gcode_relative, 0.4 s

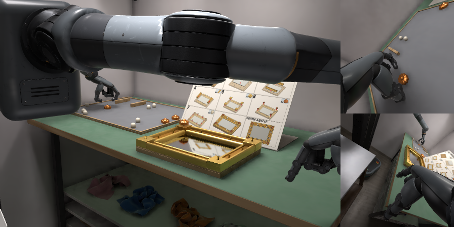R 456 -525 104, -1 1 -100, -10 100 1, 71, tips 17 -13 122, 29 105 124, 6 43 75, -13 40 67. L 504 648 44, 1 -1 -100, -100 5 -2, 27, tips 17 -16 108, 27 -76 109, 6 -43 75, -13 -40 66. Base. Camera -112 -860 393, 53 81 -25, 84 -55 1

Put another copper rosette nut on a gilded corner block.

T1 G91 G1 X0.0 Y0.0 Z0.0 A0.0 B0.0 C0.0 S69.9
T2 G91 G1 X0.9 Y1.1 Z-2.5 A0.0 B0.0 C0.0 S27.2
